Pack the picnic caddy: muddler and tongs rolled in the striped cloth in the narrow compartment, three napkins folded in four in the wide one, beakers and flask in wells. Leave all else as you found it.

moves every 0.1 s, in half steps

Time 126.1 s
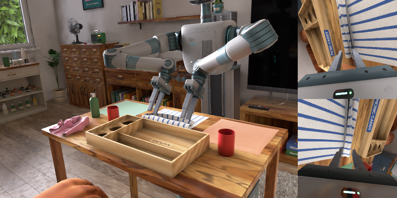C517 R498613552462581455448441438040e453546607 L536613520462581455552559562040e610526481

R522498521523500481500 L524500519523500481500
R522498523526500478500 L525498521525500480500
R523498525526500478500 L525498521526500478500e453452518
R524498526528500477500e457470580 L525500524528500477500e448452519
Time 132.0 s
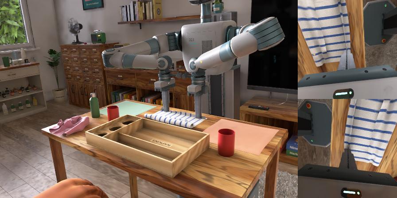C517 R518622575500600499436500423002e451546611 L556622543500600500564500577002e615524480

hold
R502502499501500502497 L502502496500500500504
R502498499 L503498495
R500488497 L501490492
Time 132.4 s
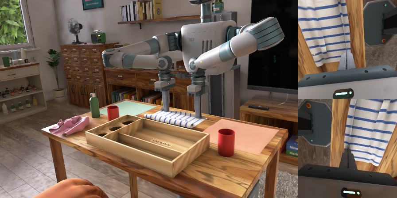C517 R518621575500600500436500423002e451546611 L556621543500600500564500577002e615524480

R498478494502500499504 L498478491502500499500
R495466491503500497500 L495466488
R491458486505500496500 L493460485503500497500
R489454483506500495500 L489456480505500496500
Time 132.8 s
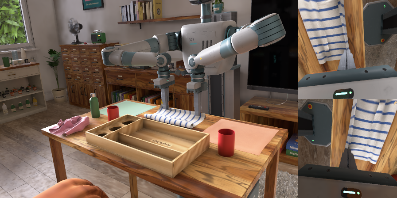C517 R517617574501600501436501423002e450542611 L555616542501600501564499576002e617521480

R488454479508500494500 L487454477508500494500
R485454476508500494500 L485454476509500492500
R484456477509500492500 L484456474509500492500e443454519
R481458474509500492500 L483460473511500491500
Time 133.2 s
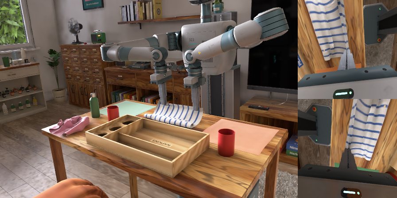C517 R515609571505600505436507423002e449537612 L553609539504600506564493576002e619516480

R479464471511500491500 L480464470511500491500
R476470468514500491500 L476470465512500490500
R474476465515500490500e472490557 L474476462512500490500
R472478463514500489500e475490552 L473480460514500489500
